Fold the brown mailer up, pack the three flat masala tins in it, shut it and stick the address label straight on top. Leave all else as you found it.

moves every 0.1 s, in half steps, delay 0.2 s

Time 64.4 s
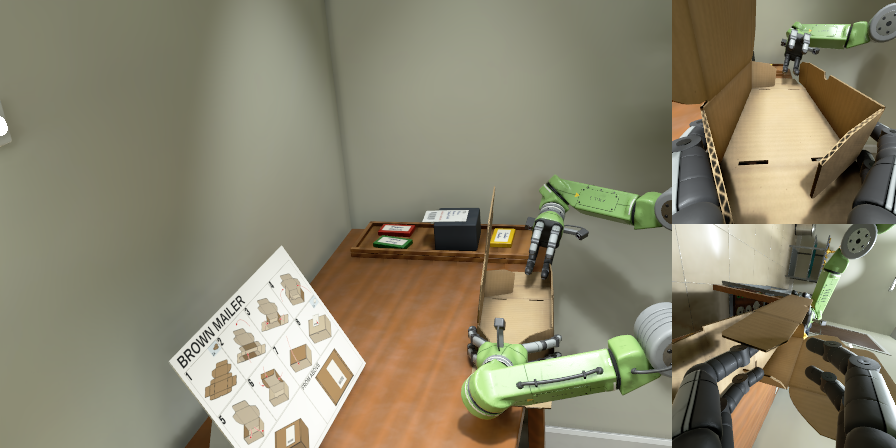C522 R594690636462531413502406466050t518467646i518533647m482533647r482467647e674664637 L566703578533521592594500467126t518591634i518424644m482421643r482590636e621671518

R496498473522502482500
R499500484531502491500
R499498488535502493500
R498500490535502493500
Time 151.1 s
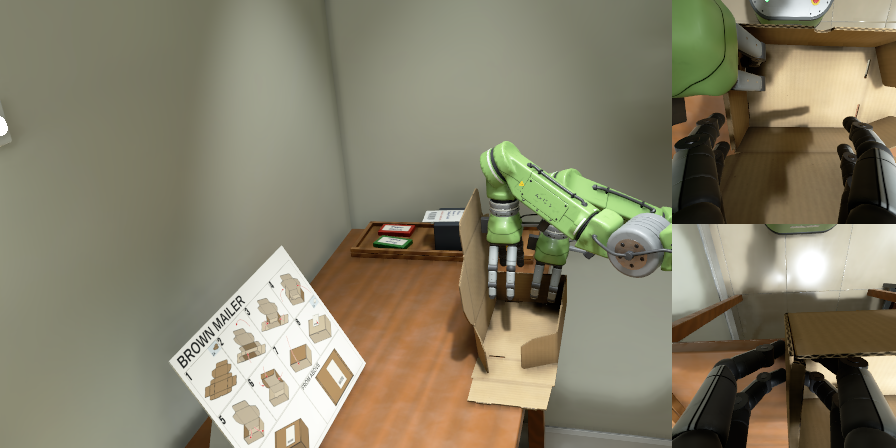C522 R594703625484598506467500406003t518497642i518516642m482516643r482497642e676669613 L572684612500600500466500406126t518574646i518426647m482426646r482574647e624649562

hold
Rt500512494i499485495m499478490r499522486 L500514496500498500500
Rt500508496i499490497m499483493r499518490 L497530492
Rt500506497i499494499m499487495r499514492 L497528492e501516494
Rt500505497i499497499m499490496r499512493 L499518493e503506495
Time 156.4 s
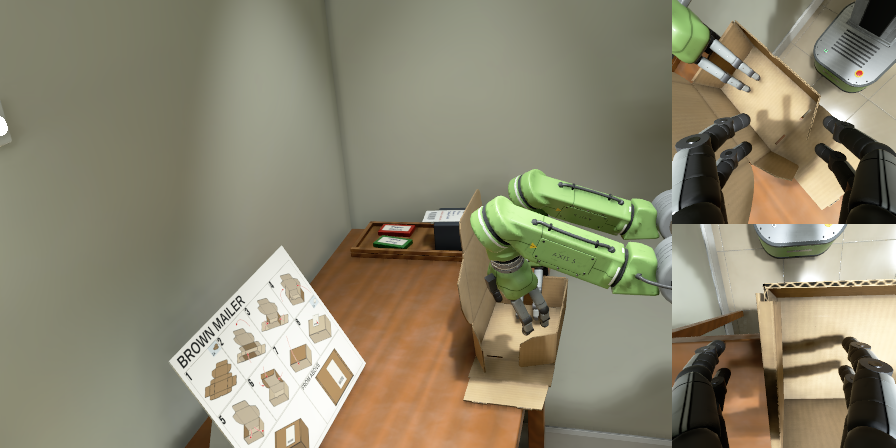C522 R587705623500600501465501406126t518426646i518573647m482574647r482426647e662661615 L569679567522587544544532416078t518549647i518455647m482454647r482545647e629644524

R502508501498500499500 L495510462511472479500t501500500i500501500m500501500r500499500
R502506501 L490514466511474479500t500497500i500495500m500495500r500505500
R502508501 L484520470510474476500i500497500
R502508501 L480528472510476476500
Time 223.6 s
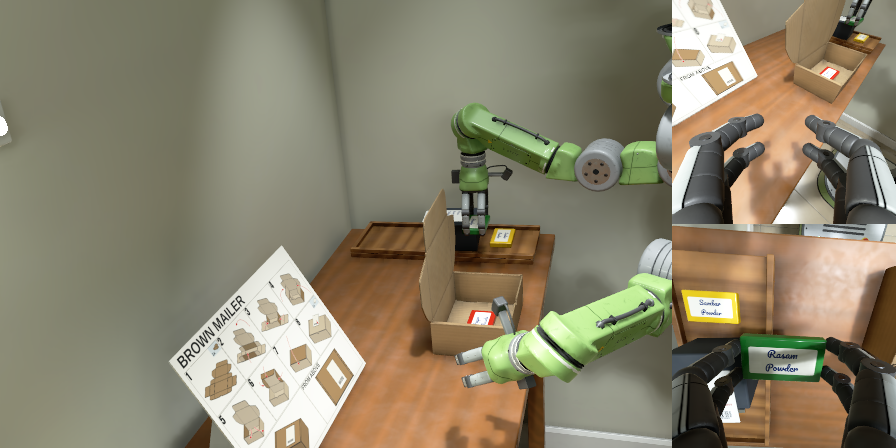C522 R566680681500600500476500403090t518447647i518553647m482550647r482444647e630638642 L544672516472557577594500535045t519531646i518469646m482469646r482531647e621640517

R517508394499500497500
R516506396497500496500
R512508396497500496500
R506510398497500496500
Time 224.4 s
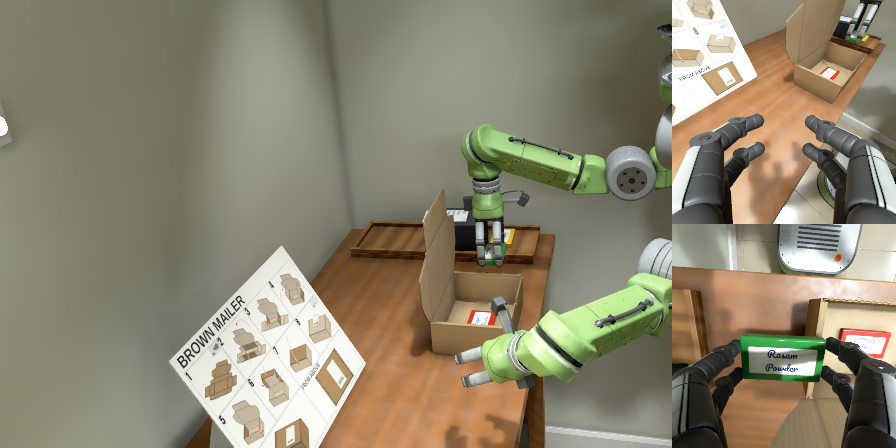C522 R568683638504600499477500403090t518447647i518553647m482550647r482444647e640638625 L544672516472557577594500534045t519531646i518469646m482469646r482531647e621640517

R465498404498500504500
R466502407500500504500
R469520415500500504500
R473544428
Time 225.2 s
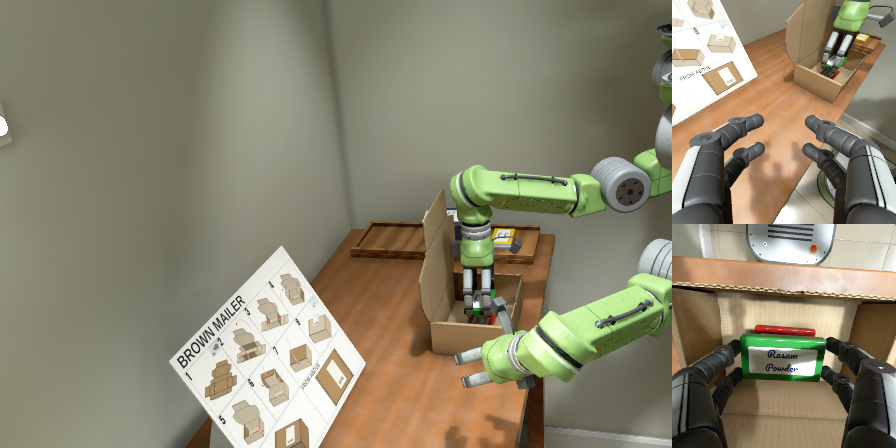C522 R556698607501600500476500403090t518447647i518553647m482550647r482444647e631642616 L544672516472557577594500535045t519531646i518469646m482469646r482531647e621640517

R503514504
R504512502
R503506504501500503500
hold
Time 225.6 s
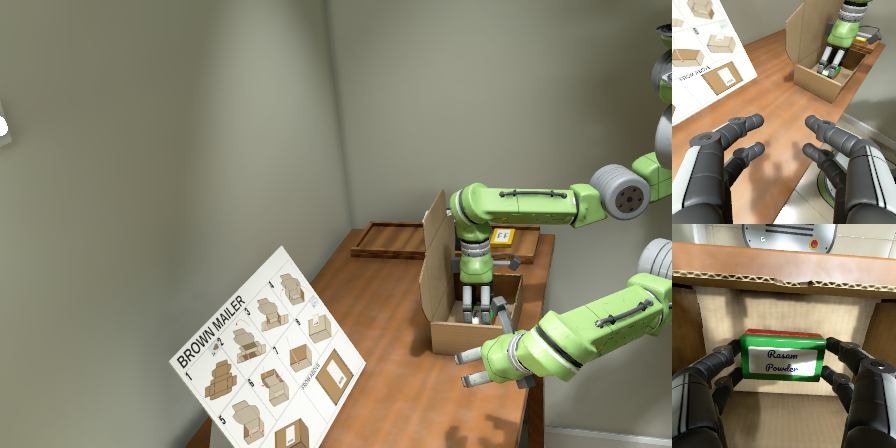C522 R556703607501600500477500403090t518447647i518553647m482550647r482444647e632644616 L544672516472557577594500535045t519531646i518469646m482469646r482531647e621640517

hold
Rt500510500i500485500m500483500r500517501
R502502501t500504500i500495500m500494500r500506500
Rt500499500i500501500m500501500r500499500
Rt500499500i500501500m500501500r500499500
Rt500498500i500502500m500502500r500498500
Rt500498500i500502500m500502500r500498500
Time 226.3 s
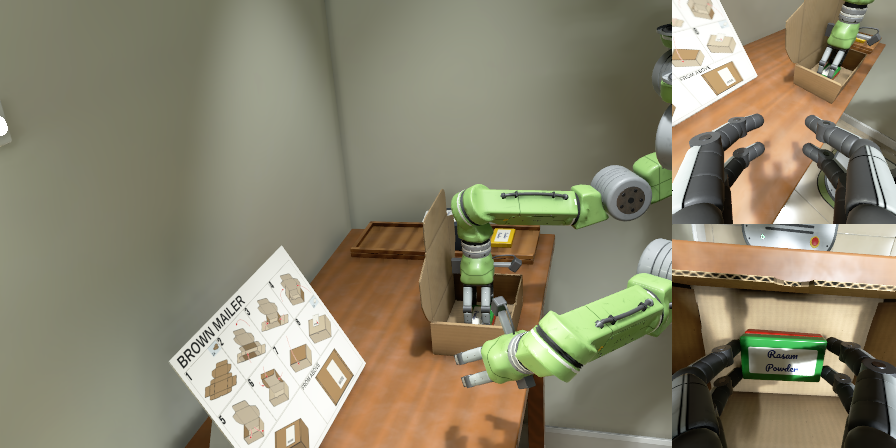C522 R556703607500600500477500403092t518446647i518554647m482551646r482443647e632645616 L544672516472557577594500534045t519531646i518469646m482469646r482531647e621640517

Rt500494500i500505500m500507500r500495500
Rt500496500m500508500
Rm500506500r500498500
Rr500501500
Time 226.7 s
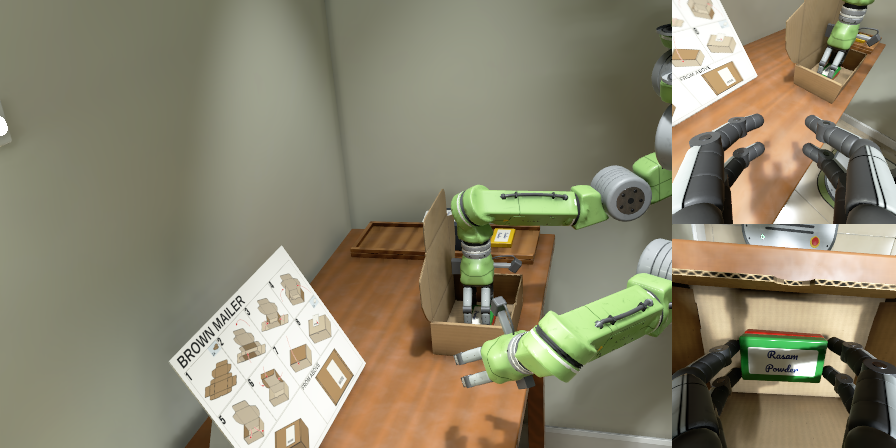C522 R555703607500600500477500403101t518441647i518558647m482556647r482439647e632645616 L544672516472557577594500534045t519531646i518469646m482469646r482531647e621640517

Rr500503500
Rr500502500
R504492502
R505454503
R510416507
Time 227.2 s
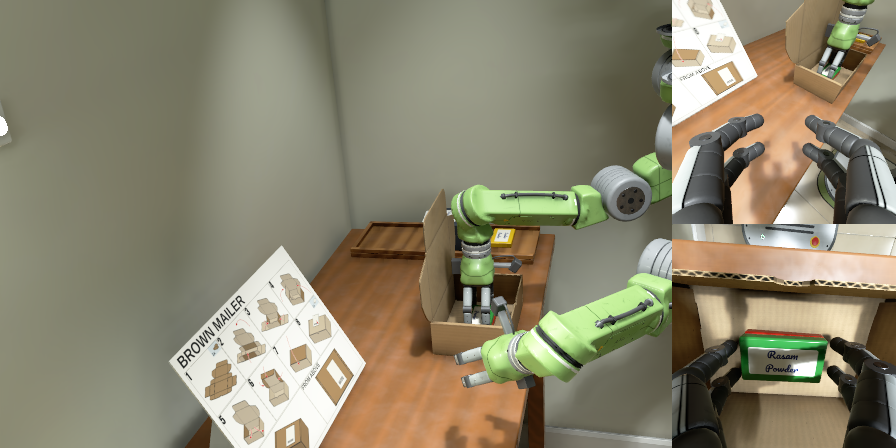C522 R556703607500600500477500403104t518440647i518560647m482560647r482440647e632644616 L544672516472557577594500534045t519531646i518469646m482469646r482531647e621640517

R519410530499500497500
R529426555
R537456579499500497500
R539484596498500495500
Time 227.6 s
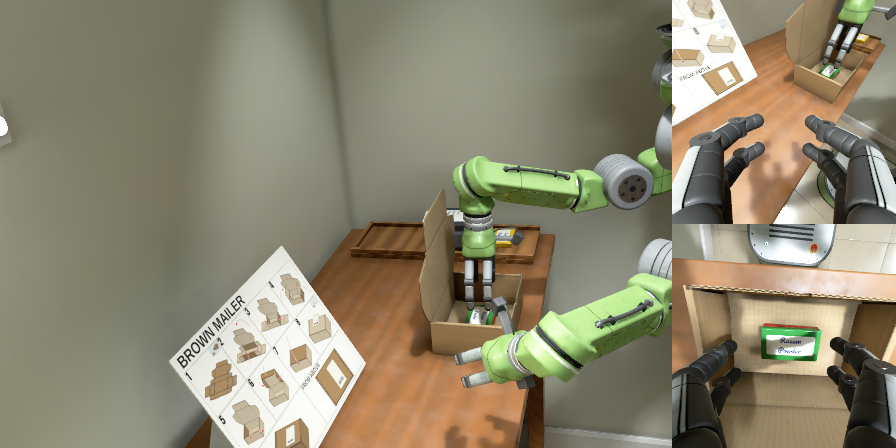C522 R559685613500600500477500403104t518440647i518560647m482560647r482440647e635637618 L544672516472557577594500534045t519531646i518469646m482469646r482531647e621640517

R540496603
R538498602500500496500e515510528 Le500498500
R537498601501500494500e506514528 Le500496500
R533496604499500493500e499504529
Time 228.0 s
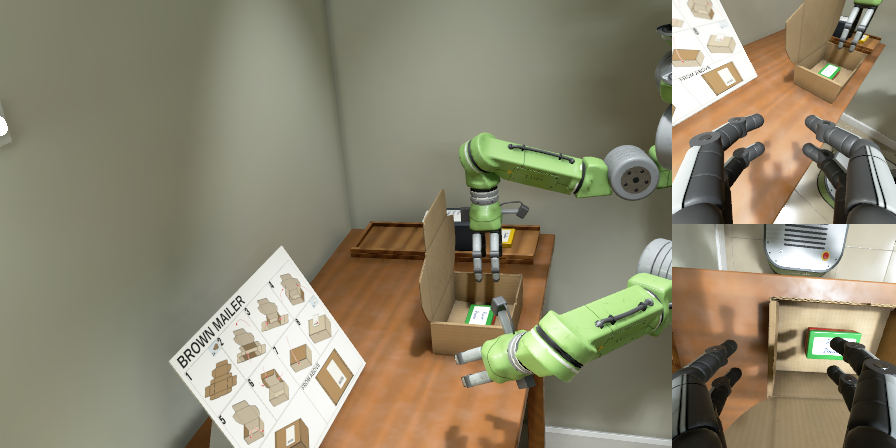C522 R567683634503600498477499403104t518440647i518560647m482560647r482440647e640637624 L544672516472557577594500534045t519531646i518469646m482469646r482531647e621640517

R529492604499502493500e493492532
R524490604500504496500e487486534
R523490606500504496500
R524490604500504496500
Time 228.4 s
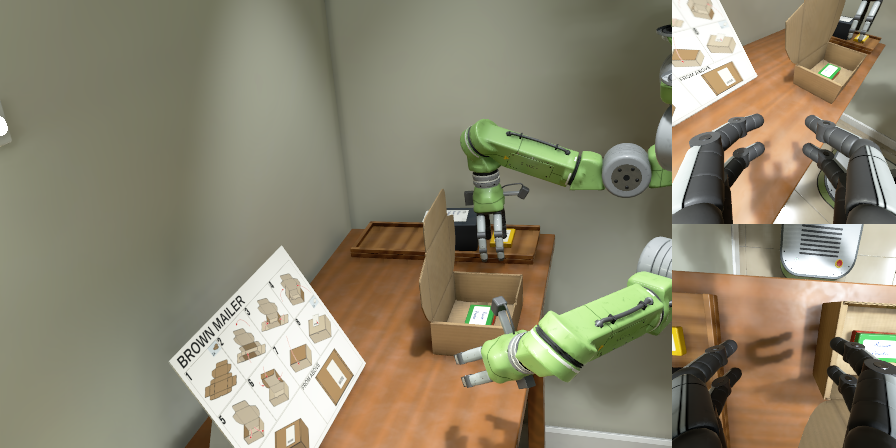C522 R573682654507600497476498403104t518440647i518560647m482560647r482440647e639637630 L544672516472557577594500534045t519531646i518469646m482469646r482531647e621640517

R527494603
R531498603504504502500
R537504599504506504500e504504536
R543510598505504507500e510506534 Le500506500
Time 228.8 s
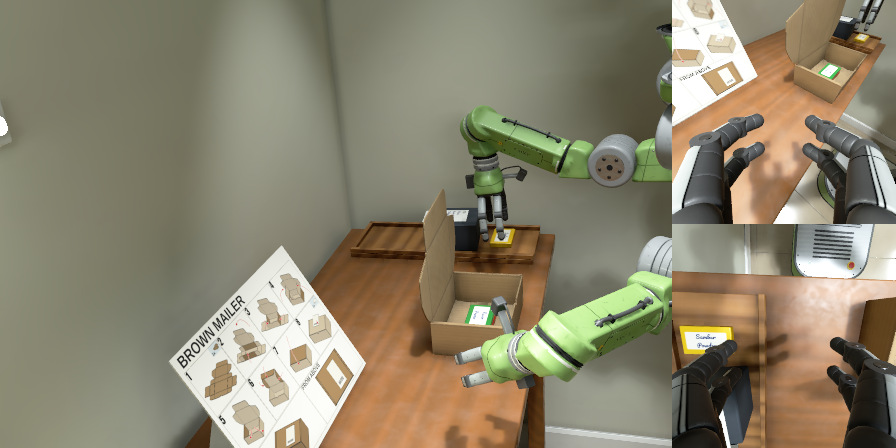C522 R579681680509600496473498404104t518440647i518560647m482560647r482440647e636635641 L544672516472557577594500535045t519531646i518469646m482469646r482531647e621639517

R543514598506504510500
R541522592506506510500
R524540577505506507500
R505558556504504504500
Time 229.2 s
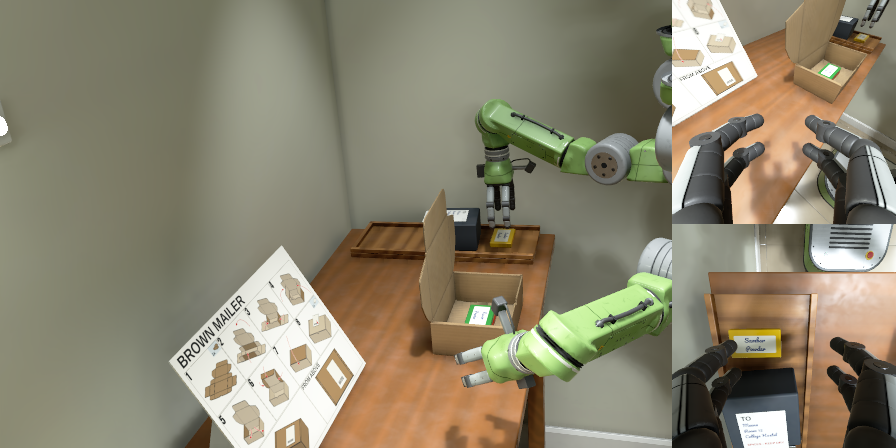C522 R588684701502600498469499405104t518440647i518560647m482560647r482440647e639638648 L544672516472557577594500535045t519531646i518469646m482469646r482531647e621640517

R498542530
R498514508
hold
hold
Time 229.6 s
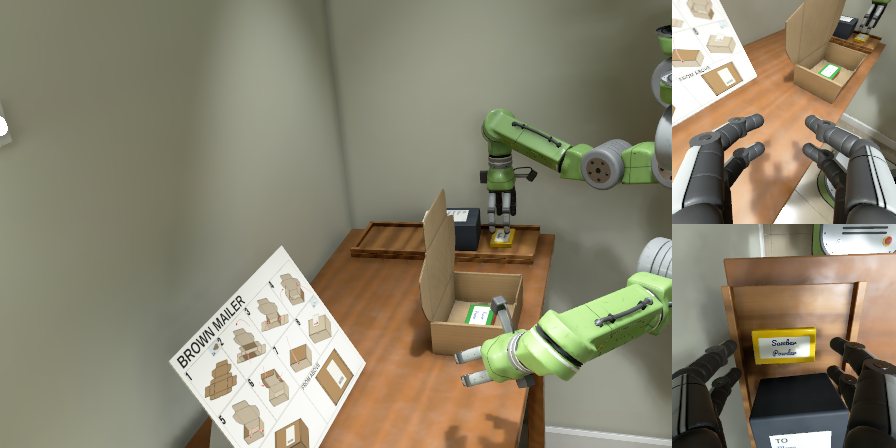C522 R588693709501600499467499405104t518440647i518560647m482560647r482440647e638642652 L544672516472557577594500535045t519531646i518469646m482469646r482531647e621640517

hold
hold
R500502500
R498502499
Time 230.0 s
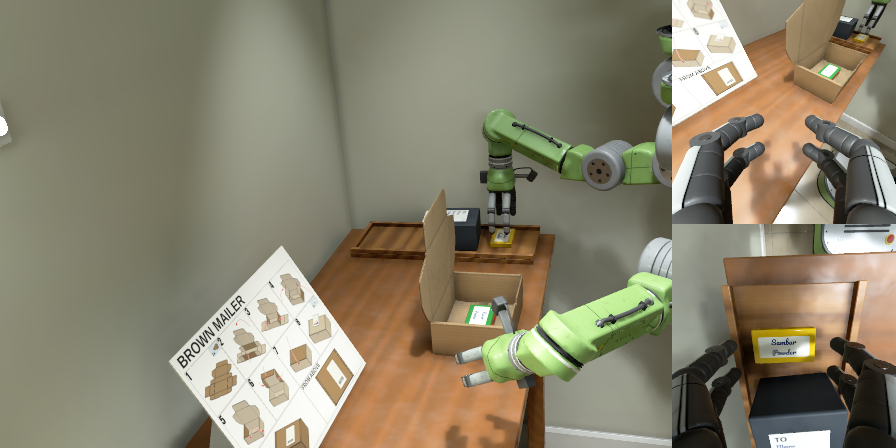C522 R588693709501600500467500405104t518440647i518560647m482560647r482440647e638642652 L544672516472557577594500535045t519531646i518469646m482469646r482531647e621640517

R499500497
hold
hold
hold
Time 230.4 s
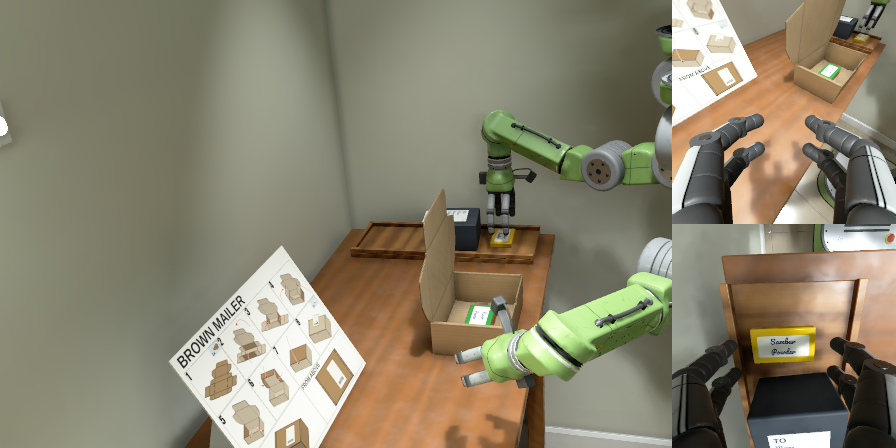C522 R588693708501600500467500405104t518440647i518560647m482560647r482440647e638642652 L544672516472557577594500534045t519531646i518469646m482469646r482531647e621640517

R501518498e504500497
R502538496501498503500
R502538496
R501528498
R501522498
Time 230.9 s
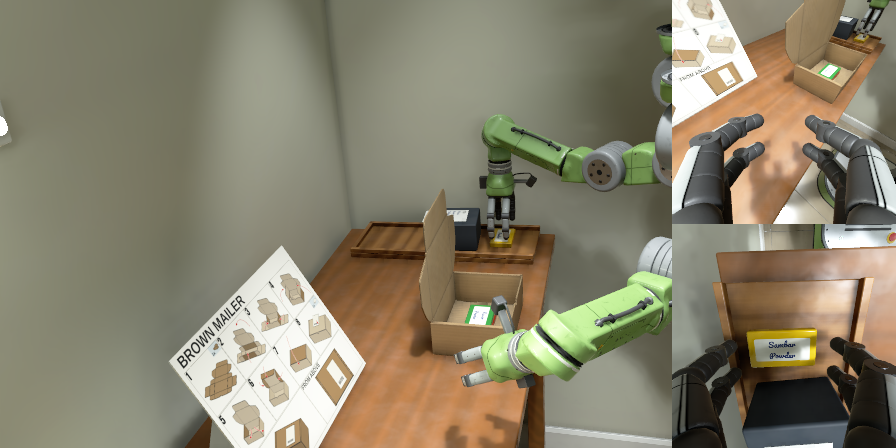C522 R588698708500600500468500405104t518440647i518560647m482560647r482440647e639644651 L544672516472557577594500534045t519531646i518469646m482469646r482531647e621640517

R503520499
R502512501
hold
R501500498
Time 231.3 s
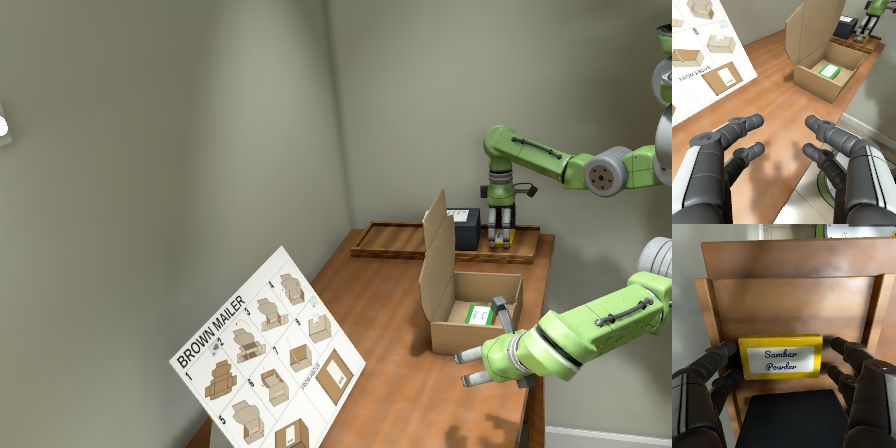C522 R588703708500600500468500405104t518440647i518560647m482560647r482440647e639646651 L544672516472557577594500534045t519531646i518469646m482469646r482531647e621640517

hold
Rt500503500i500497500m500497500r500502500
Rt500505500i500495500m500495500r500505500
Rm500495500
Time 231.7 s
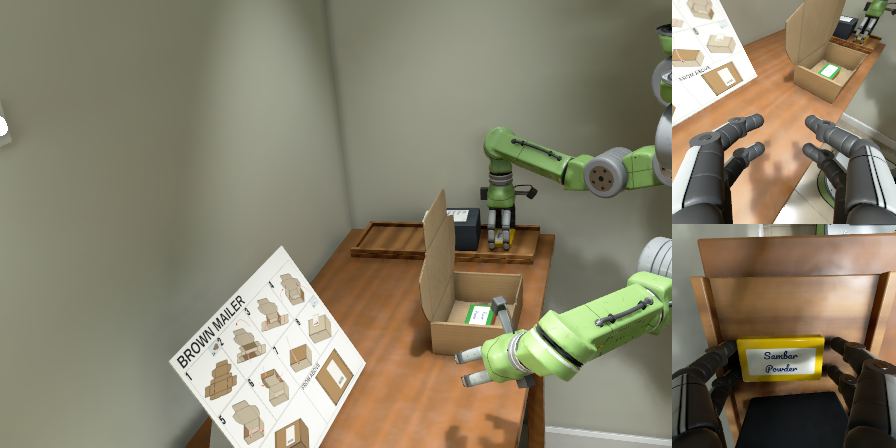C522 R587704708499600500468500405103t518441647i518559647m482559647r482440647e639646651 L544672516472557577594500534045t519531646i518469646m482469646r482531647e621640517

Rt500503500i500495500m500495500r500505500
Rt500502500i500495500m500495500r500505500
Rt500502500i500495500m500495500r500505500
Rt500499500i500498500m500498500r500502500
Rt500507501i500486501m500486501r500514501
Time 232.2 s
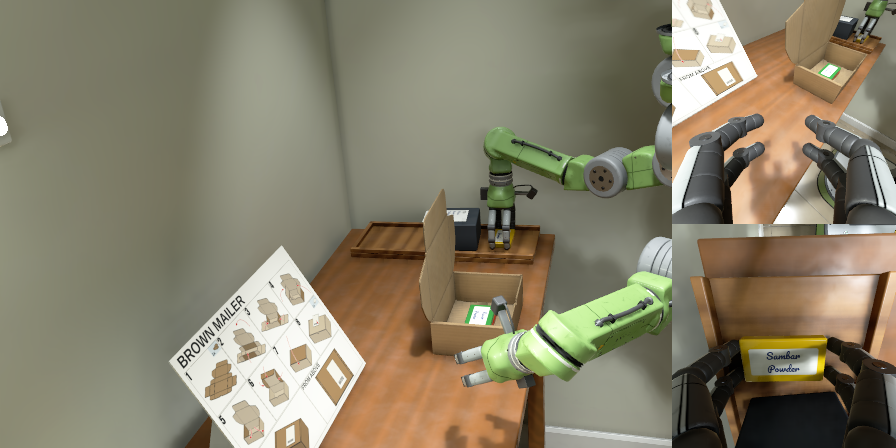C522 R587704708499600500468500405093t518444647i518553646m482553646r482445646e639646651 L544672516472557577594500534045t519531646i518469646m482469646r482531647e621640517

Rt500517500i500474499m500474499r500527499
Rt500523499i500466497m500466497r500536497
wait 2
R503492499 L499500502
R502456492 L484504514506502501500e489516495
R499420479499500497500 L468508529513504502500e478528491
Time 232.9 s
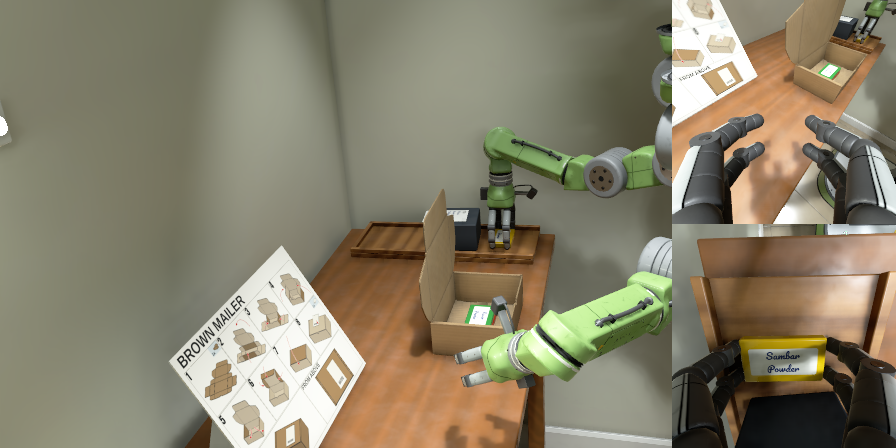C522 R587703708499600500468500405089t518447647i518552647m482552647r482447647e639646651 L544672516472557577594500534045t519531646i518469646m482469646r482531647e621640517

R486422448498500495500 L461510534516506504500
R473442419496500491500 L458510535515506505500
R466456407496500489500 L460512536515504505500
R465458404496500489500 L459512538516504504500
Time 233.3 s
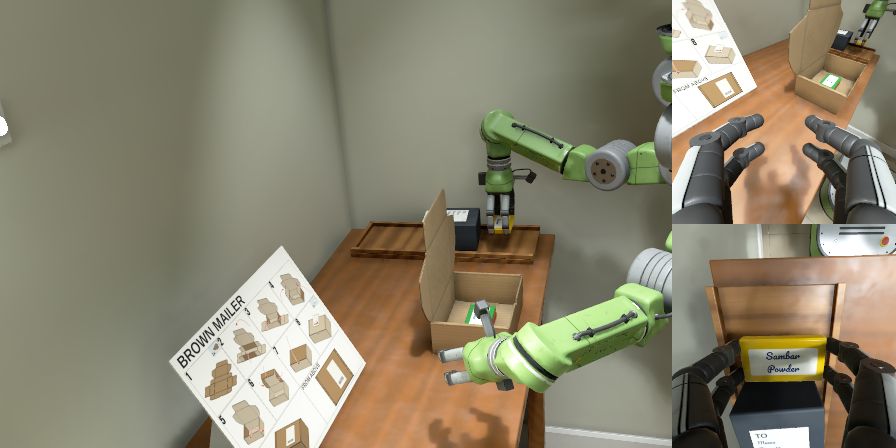C522 R586690700502600500468500405089t518447647i518552647m482551647r482447647e639641648 L537674523474550583595498531045t519531646i518469646m482469646r482531647e617644515

R468466403495500493500 L459510538514504503500
R471474401496500496500 L461510538513504504500
R476486396e502492461 L461512537515504505500e485504499
R480494394 L461510537515504505500
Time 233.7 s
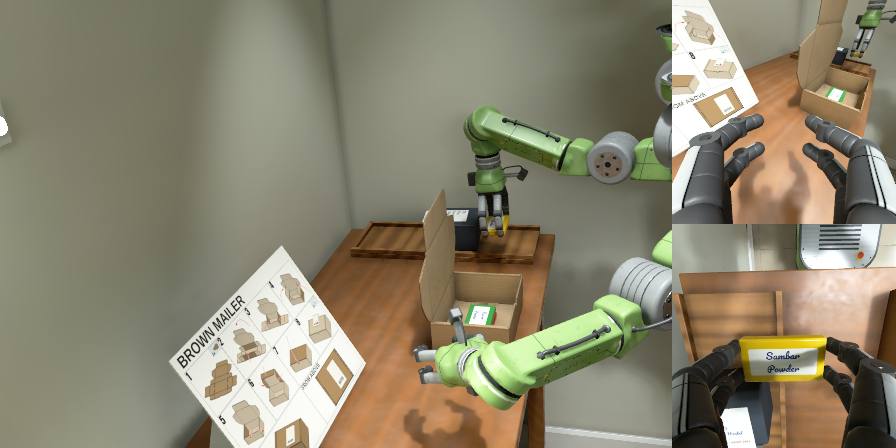C522 R577682677508600498468501405089t518447647i518552647m482551647r482447647e637633639 L526677532477538590596497526045t519531646i518469646m482469646r482531647e608647513

R482502393498500504500 L460510536514506503500
R484508394499502506500 L459510538514504503500
R481510394502500505500 L459510538515504505500
R479506395500500504500 L461510538515504505500
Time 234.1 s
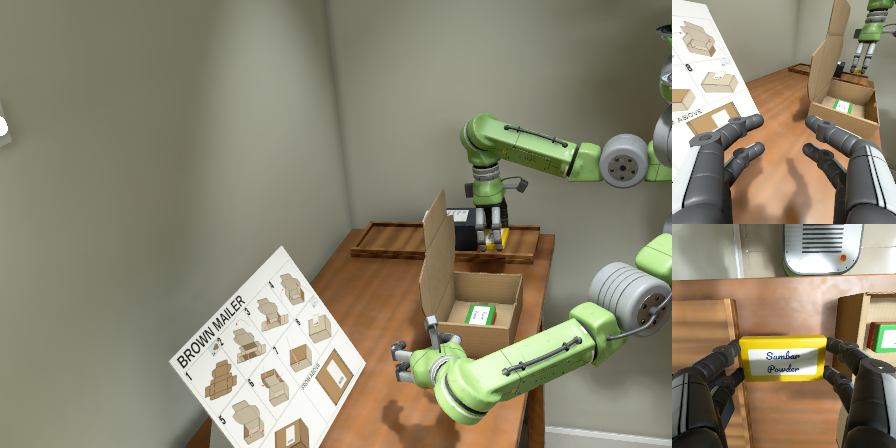C522 R573682654506600498467500405089t518447647i518552647m482551647r482447647e641633630 L517679541480527594598496522045t519531646i518469646m482469646r482531647e599647512

R473502397499500506500 L462510539514504503500
R468500399 L463510542513504502500
R465498400500500504500 L470506547512506504500
R465500400500500504500 L477504551510508503500
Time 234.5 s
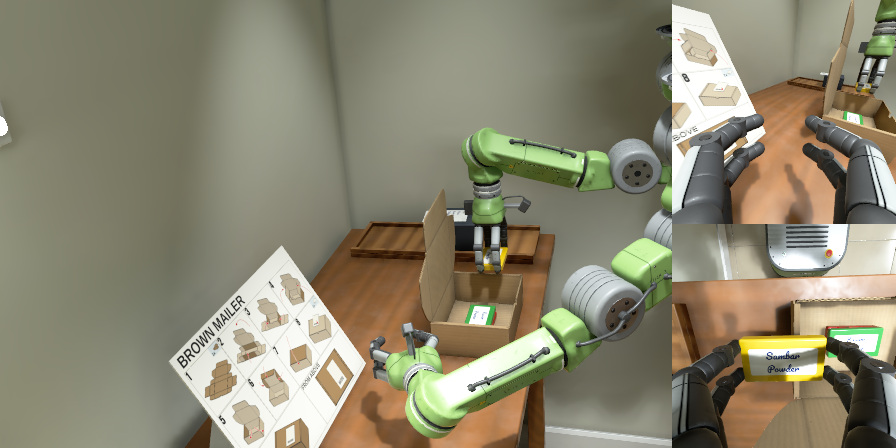C522 R568683634503600500468501405089t518447647i518552647m482551647r482447647e641634625 L509681548483517597598496517045t519531646i518469646m482469646r482531647e590647512

R466508402 L491500554505508503500
R466522411498500504500 L501494556504508502500
R475552443 L509492558502510501500
R483578476498500504500 L512490553500510500500
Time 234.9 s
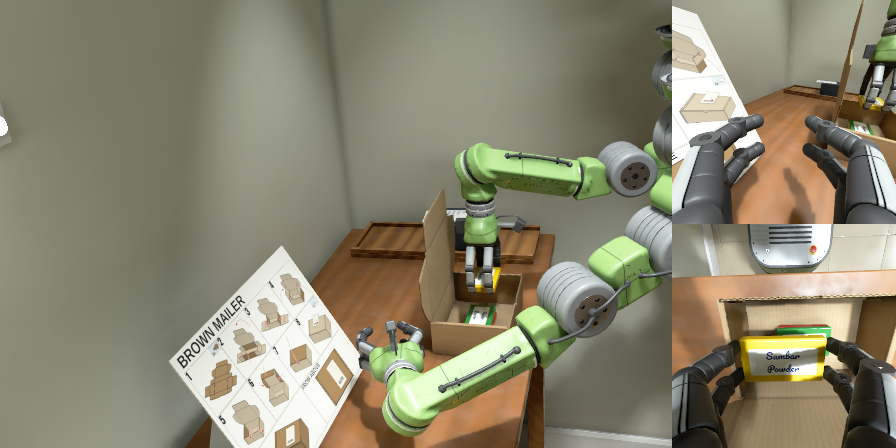C522 R558686610501600501467501405089t518447647i518552647m482551647r482447647e634633617 L505682561490510599599497510045t519531646i518469646m482469646r482531647e581645515

R494564495 L508494533
R500536500 L505496512500502500500
R504522502
R504518502
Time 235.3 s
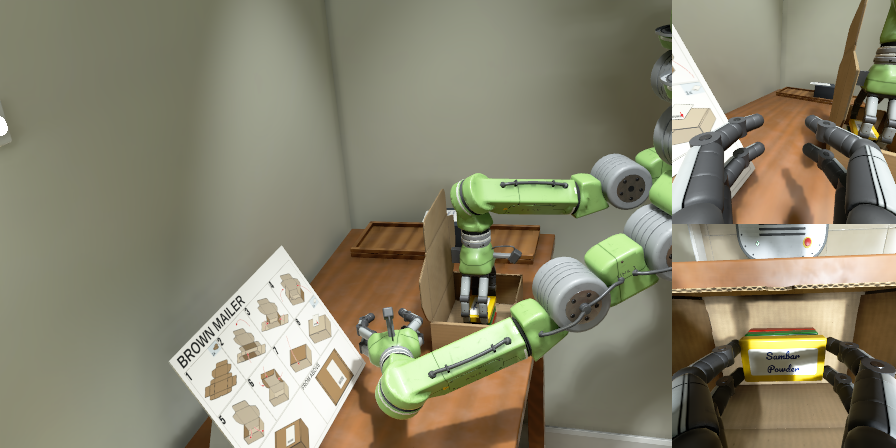C522 R556698606500600500467500405089t518447647i518552647m482551647r482447647e633639616 L506681569495510599600497505045t519531646i518469646m482469646r482531647e580645518

hold
hold
hold
L501500503
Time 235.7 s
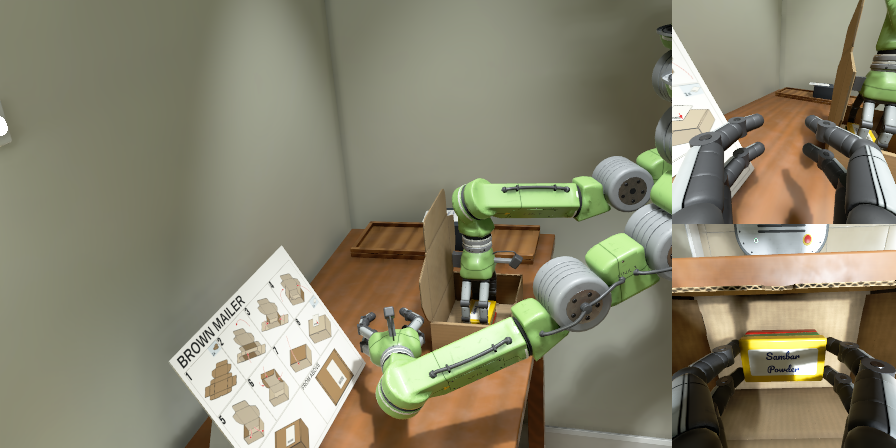C522 R556700606499600500467500405089t518447647i518552647m482551647r482447647e633640616 L507680568495509599600497505045t519531646i518469646m482469646r482531647e580645518

hold
R504510502e500494500 L507498517500508500500e479478505
L520498546500524500500
L533498555500530500500
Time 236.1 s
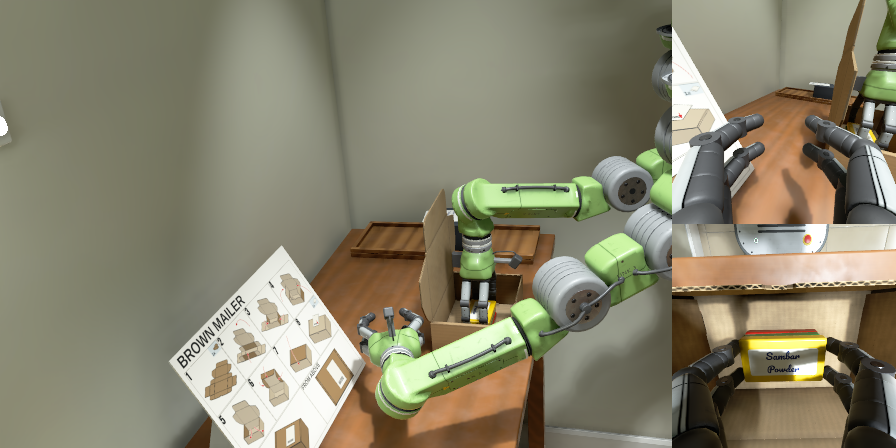C522 R556700606499600500467500405089t518447647i518552647m482551647r482447647e633640616 L507681569496509599600497505045t519531646i518469646m482469646r482531647e580645518

Re500502500 L549500536500524500500e504514518
L562498515500516500500e544532511
L571496506
L571496511502502505500t500502501
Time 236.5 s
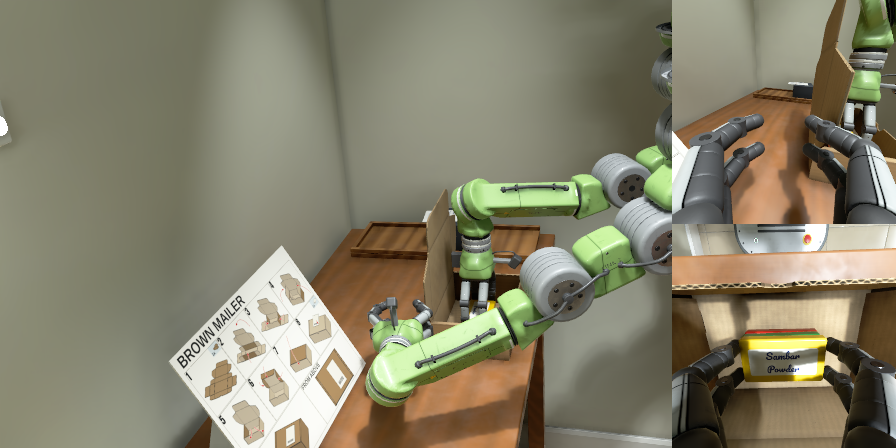C522 R555700606499600500467500405089t518447647i518552647m482551647r482447647e633638616 L517681578515509598599497485045t519530646i518469646m482469646r482531647e578644522

L567498527504500511500
L550498530505500512500r500505501
L524498519r500502500
Lt500506501
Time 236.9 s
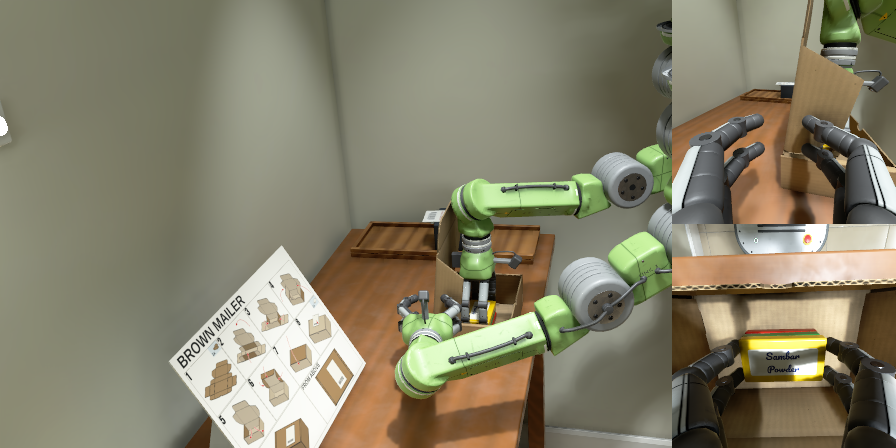C522 R556700606499600500467500405089t518447647i518552647m482551647r482447647e633638616 L530680581515508599599504485042t518527646i518469646m482469646r482530647e594651525

Lt500506501
L501500503t500506501
L503500508t500497500i500505500m500505500r500495500
L504498520499500497500
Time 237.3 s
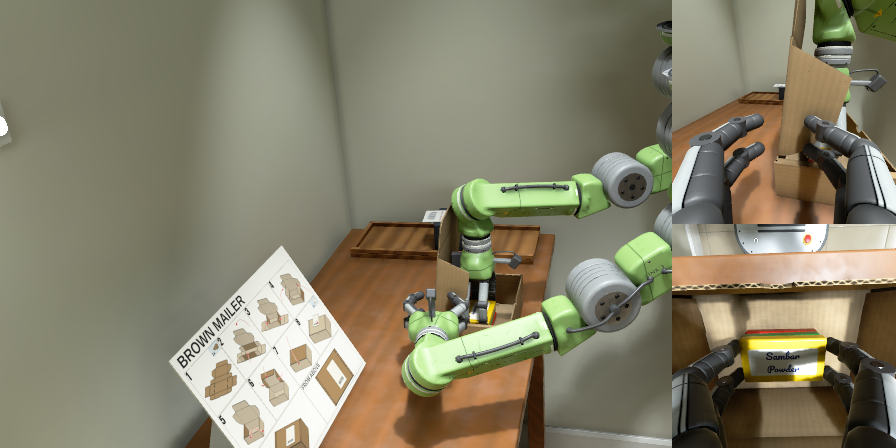C522 R555700606499600500467500405089t518447647i518552647m482551647r482447647e632637616 L531680582515508599599504484045t518530646i518469646m482469646r482531646e594651525

L504498529497500496500t500496500
L503500530497500496500t500496500i500505500m500504500r500495500
L501500530i500504500m500504500r500495500
L496498530498498499500t500497500i500504500m500504500
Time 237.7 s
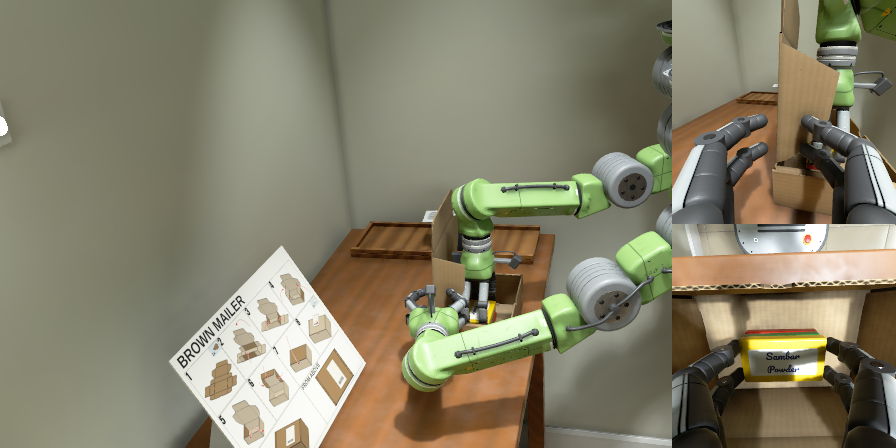C522 R556700606499600500467500405089t518447647i518552647m482551647r482447647e633637616 L532680587516508598599501484035t519525646i518475646m482474646r482526646e595651527

L495498529t500497501i500504500m500504500r500495500
L495500527t500502501i500504500m500504500r500501500
L497500523500502500500i500504500m500504500
L502498519500504500500i500504500m500504500
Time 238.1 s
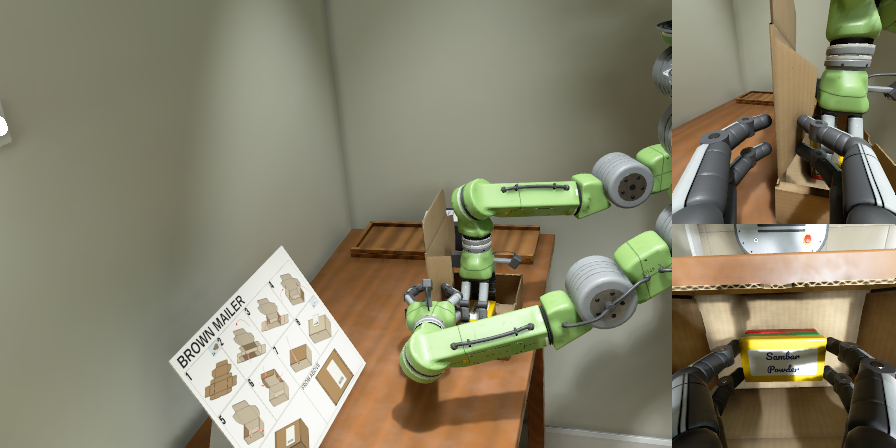C522 R556700606499600500467500405089t518447647i518552647m482551647r482447647e632637616 L531680591516509598599501484027t519521646i518479646m482478646r482521646e595651528

L506498514500506500500i500504500m500504500
L508498511500506500500i500504500m500504500
L508498511500506500500i500504500m500504500
L508500511500508500500i500504500m500504500
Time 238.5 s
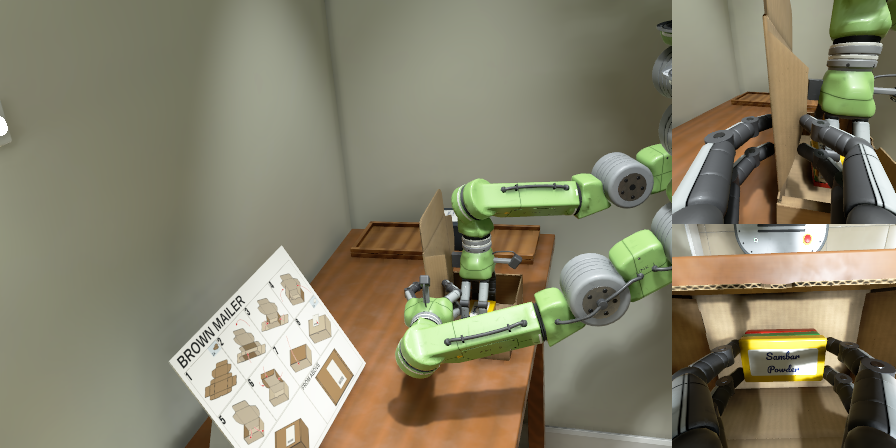C522 R556700606499600500467500405089t518447647i518552647m482551647r482447647e633637616 L531680595520508598598501480025t519524647i518484646m482484646r482524646e592650530

L506500510500506500500i500504500m500504500
Li500499500m500504500
Li500499500m500504500
Lt500495499i500508498m500506498r500493499
